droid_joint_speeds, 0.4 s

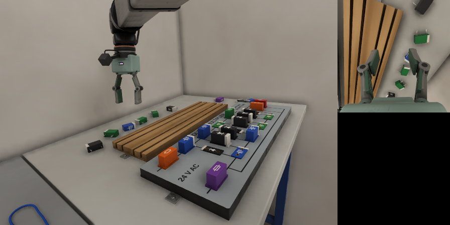R joints 29 89 172 172 5 -92 -139, 754 -370 131, 1 10 -100, 94 34 4, 57. Torso joints 702. Base. Camera 279 -12 256, 63 -72 -30, -77 -63 -9

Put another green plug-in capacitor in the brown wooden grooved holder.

[-0.19, -0.13, 0.062, 0.062, -0.17, 0.21, 0.02, 0.41, 0.000, 0.000, 0.000, 0.000]
